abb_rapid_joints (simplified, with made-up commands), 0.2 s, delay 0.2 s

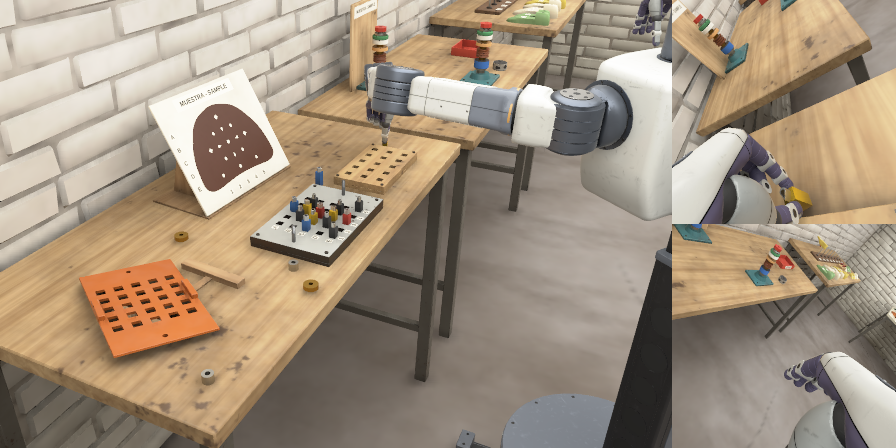R joints 117 74 -72 128 -95 113 -106, 398 -341 328, 0 0 -100, 88 -48 0, 96, tips 15 -12 123, 21 106 124, 4 106 125, -13 107 122, -28 104 102. L joints 91 36 -105 65 104 -41 -10, 720 207 43, 0 0 -100, -82 57 0, 3, tips 15 -33 125, 16 -59 126, 6 -44 74, -10 -40 66, -21 -39 60. Torso joints 656. Base. Camera -732 1107 726, 77 -40 -49, -46 -89 0
T_ROB_R: MoveAbsJ [117.5,74.4,-72.3,128.3,-94.5,113.5,-105.5], v10, fine, tool0;
T_ROB_R: g_MoveTo 96.0;
T_ROB_R: Set_thumb [14.9,-12.0,123.1];
T_ROB_R: Set_index [21.1,105.6,124.2];
T_ROB_R: Set_middle [3.9,106.3,125.3];
T_ROB_R: Set_ring [-12.5,106.7,121.6];
T_ROB_R: Set_little [-28.1,104.4,102.2];
T_ROB_L: MoveAbsJ [91.2,35.6,-105.5,64.5,103.6,-40.7,-10.3], v10, fine, tool0;
T_ROB_L: g_MoveTo 3.4;
T_ROB_L: Set_thumb [15.1,-33.1,124.7];
T_ROB_L: Set_index [15.9,-59.1,126.0];
T_ROB_L: Set_middle [6.4,-43.8,74.1];
T_ROB_L: Set_ring [-9.8,-40.4,65.8];
T_ROB_L: Set_little [-21.0,-38.8,60.0];
Set_torso [655.9];
Set_base [0.0,0.0,0.0];

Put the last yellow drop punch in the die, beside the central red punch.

T_ROB_R: MoveAbsJ [117.5,74.5,-72.2,128.4,-94.4,113.5,-105.5], v10, fine, tool0;
T_ROB_L: MoveAbsJ [92.9,36.1,-105.0,65.3,103.5,-42.5,-9.6], v80, fine, tool0;
T_ROB_L: g_MoveTo 0.0;
T_ROB_L: Set_thumb [16.2,-43.4,121.2];
T_ROB_L: Set_index [16.9,-50.1,123.0];
T_ROB_L: Set_middle [6.4,-43.9,69.6];
T_ROB_L: Set_ring [-9.7,-40.3,61.3];
T_ROB_L: Set_little [-20.2,-39.9,55.6];
Set_base [0.1,0.1,0.0];
